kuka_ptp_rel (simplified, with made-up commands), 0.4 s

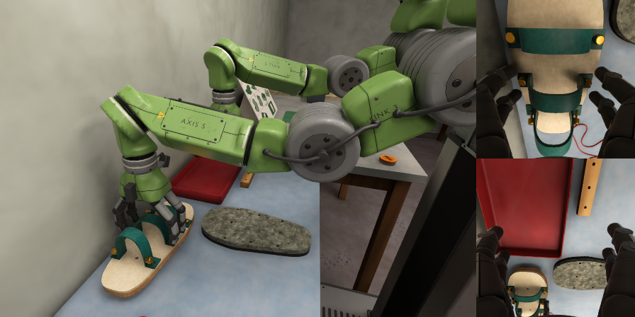R joints -20 -10 66 47 133 130 -32, 494 -50 899, 0 0 -100, -100 -8 0, 126, tips 18 -74 146, 18 74 147, -18 74 147, -18 -75 146. L joints 3 13 29 57 43 -123 40, 565 220 837, 0 0 -100, -100 1 0, 98, tips 19 57 147, 18 -57 147, -18 -56 147, -18 56 147. Torso joints 756. Base. Camera 285 569 1224, 23 -85 -47, -96 -27 2

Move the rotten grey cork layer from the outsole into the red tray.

R: PTP_REL {A1 -0.02, A2 0.05, A3 -0.03, A4 -0.03, A5 -0.01, A6 0.00, A7 0.02}
L: PTP_REL {A1 3.08, A2 -0.19, A3 2.61, A4 0.04, A5 2.43, A6 -3.95, A7 -0.65}
L: GRIP(76.8)
L: SET_thumb({thumb_x 0.3, thumb_y -13.1, thumb_z 0.0})
L: SET_index({index_x 0.0, index_y 11.8, index_z 0.1})
L: SET_middle({middle_x 0.0, middle_y 12.7, middle_z 0.0})
L: SET_ring({ring_x 0.0, ring_y -13.9, ring_z 1.1})
